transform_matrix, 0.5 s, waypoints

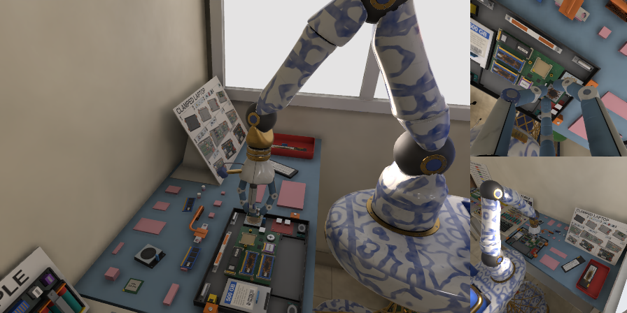R 416 40 885, 0 16 -99, 0 -99 -16, 18, tips 0 -11 144, 19 6 147, -20 6 147. Base. Camera 303 649 1401, 23 -84 -50, -97 -26 0
matrix: 1.000 -0.003 0.003 0.416 -0.004 -0.987 0.158 0.040 0.002 -0.159 -0.987 0.885; gripper: 0.018; thumb: 0.000 -0.011 0.144; index: 0.019 0.006 0.147; middle: -0.020 0.006 0.147
base: 0.000 0.000 0.000

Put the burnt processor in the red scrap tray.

matrix: 1.000 -0.003 -0.001 0.387 -0.003 -0.983 0.181 -0.150 -0.001 -0.181 -0.983 0.905; gripper: 0.004; index: 0.007 0.004 0.143; middle: -0.008 0.005 0.142
